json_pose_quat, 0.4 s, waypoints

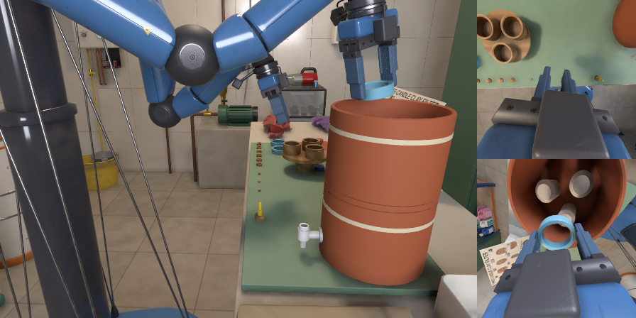R 641 73 1148, 20 10 -97, -67 -71 -22, 67. L 427 301 1028, 35 6 -94, 9 -100 -3, 24. Base. Camera 610 -586 1223, -32 89 -33, 94 33 -1
{"right": {"position": [0.641, 0.073, 1.148], "rotation": [0.087, -0.921, 0.373, -0.076], "gripper": 0.067}, "left": {"position": [0.427, 0.301, 1.028], "rotation": [0.021, -0.983, -0.041, -0.177], "gripper": 0.024}, "base": [0.000, 0.000, 0.000]}

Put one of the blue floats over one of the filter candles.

{"right": {"position": [0.637, 0.070, 1.066], "rotation": [0.000, -0.928, 0.372, 0.000], "gripper": 0.062}, "left": {"position": [0.426, 0.301, 1.029]}}
